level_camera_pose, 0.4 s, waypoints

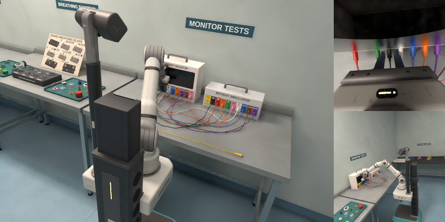R 22 676 1583, 18 91 37, 90 0 -43, 25. Base. Camera 1557, 3 47 88, 100 -7 0
R506669646518591537590500457025 B500500500

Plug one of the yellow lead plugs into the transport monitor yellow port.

R501662641516591538592500461025
